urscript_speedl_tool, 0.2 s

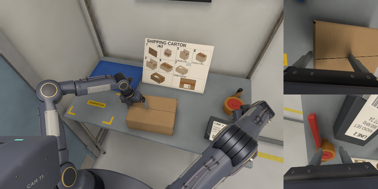R 410 863 474, 0 91 42, -100 0 -1, 50. L -113 868 571, 25 97 -5, 94 -25 -22, 110. Base. Camera 1832, -8 79 60, 99 10 0

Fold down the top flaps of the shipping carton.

speedl(in_tool([0.004, -0.208, 0.040, 0.08, 0.17, 0.30]), a=5) # right
rq_move(140) # right
speedl(in_tool([0.000, 0.000, 0.000, 0.00, 0.00, 0.00]), a=5) # left
rq_move(0) # left
set_base([0.000, 0.000, 0.00])
